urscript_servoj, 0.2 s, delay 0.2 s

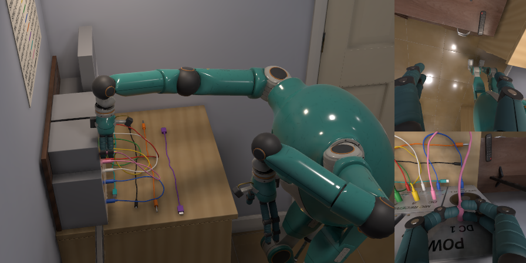R joints 123 33 -64 28 86 -100 -59, 692 -143 226, 8 6 -99, 14 99 7, 4, tips 0 -11 129, 12 9 130, -12 11 130. L joints 111 101 -55 123 -60 105 -35, 365 311 262, 0 0 -100, 0 -100 0, 126, tips 0 75 145, 12 -74 147, -12 -74 147. Torso joints 401. Base. Camera 847 1272 1305, -25 -77 -58, -95 31 -1
servoj([2.1485, 0.5741, -1.1225, 0.4845, 1.4970, -1.7518, -1.0316]) # right
rq_move(248) # right
set_thumb([0.000, -0.011, 0.129]) # right
set_index([0.012, 0.009, 0.130]) # right
set_middle([-0.012, 0.011, 0.130]) # right
servoj([1.9446, 1.7598, -0.9540, 2.1388, -1.0542, 1.8347, -0.6181]) # left
rq_move(0) # left
set_thumb([0.000, 0.075, 0.145]) # left
set_index([0.012, -0.074, 0.147]) # left
set_middle([-0.012, -0.074, 0.147]) # left
set_torso([0.401])
set_base([0.000, 0.000, 0.0000])

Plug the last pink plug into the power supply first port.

servoj([2.1568, 0.6203, -1.1046, 0.5708, 1.5006, -1.7870, -0.9748]) # right
rq_move(217) # right
set_thumb([0.000, -0.018, 0.130]) # right
set_index([0.012, 0.017, 0.131]) # right
set_middle([-0.012, 0.018, 0.131]) # right
servoj([1.9454, 1.7589, -0.9536, 2.1396, -1.0538, 1.8355, -0.6161]) # left
set_base([0.000, 0.000, 0.0001])
